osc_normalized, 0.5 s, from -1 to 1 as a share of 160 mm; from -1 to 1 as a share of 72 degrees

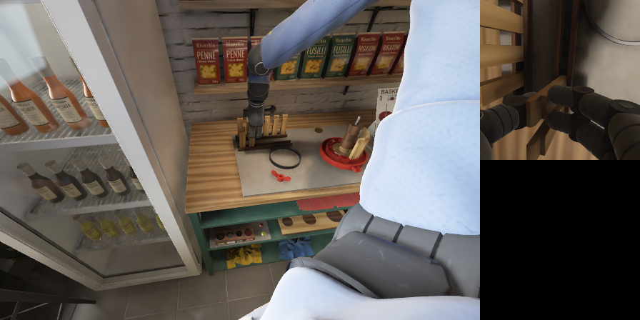R 698 -523 114, 22 -12 -97, -87 43 -25, 7, tips 0 -33 177, 15 -4 167, -15 -3 168. Base. Camera 123 -55 639, 60 -41 -68, -57 -82 0

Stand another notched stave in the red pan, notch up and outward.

[-0.068, -0.134, 0.334, 0.002, 0.000, -0.152, 1.00, 0.000, 0.000, 0.000, 0.000, 0.000, 0.000, 0.000, 0.000, 0.000, 0.000, 0.000, 0.000]
